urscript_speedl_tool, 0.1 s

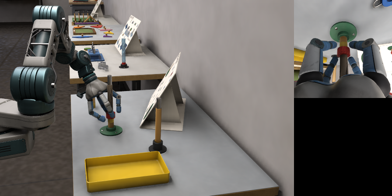R -152 560 1314, 50 84 -22, 83 -39 40, 56, tips 0 -38 157, 38 0 158, 0 38 157, -37 0 157. Base. Camera 642, 0 35 94, 100 -1 0

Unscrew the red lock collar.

speedl(in_tool([-0.004, 0.007, -0.004, 0.78, -0.79, 1.56]), a=5)
rq_move(166)
set_thumb([0.000, 0.000, 0.000])
set_index([0.000, 0.000, 0.000])
set_middle([0.000, 0.000, 0.000])
set_ring([0.000, 0.000, 0.000])
set_base([0.000, 0.000, 0.00])
